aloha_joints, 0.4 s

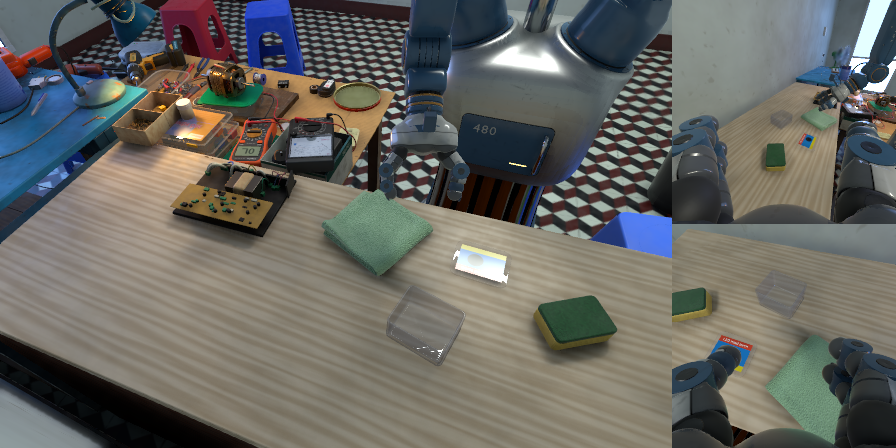R joints -27 46 -31 139 164 47 -84, 463 -106 142, 69 24 -68, 28 -96 -4, 81, tips 0 -53 116, 15 51 118, -15 51 118. L joints 52 36 4 99 60 85 -51, 436 336 281, 47 -88 -8, -87 -48 11, 115, tips 0 72 116, 15 -71 117, -15 -71 117. Torso joints 149. Camera 947 -23 598, -59 -30 -75, -40 92 -5
[0.908, 0.626, 0.062, 1.731, 1.045, 1.489, -0.887, 1.00, 0.000, 0.072, 0.116, 0.015, -0.071, 0.117, -0.015, -0.071, 0.117, -0.464, 0.806, -0.534, 2.423, 2.854, 0.813, -1.470, 0.71, 0.000, -0.053, 0.116, 0.015, 0.051, 0.118, -0.015, 0.051, 0.118, 0.149]

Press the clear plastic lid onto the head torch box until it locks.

[0.908, 0.626, 0.061, 1.730, 1.044, 1.491, -0.886, 1.00, 0.000, 0.072, 0.116, 0.015, -0.071, 0.117, -0.015, -0.071, 0.117, -0.973, 1.115, -0.836, 2.353, 2.876, 0.705, -0.916, 0.71, 0.000, -0.053, 0.116, 0.015, 0.051, 0.118, -0.015, 0.051, 0.118, 0.149]
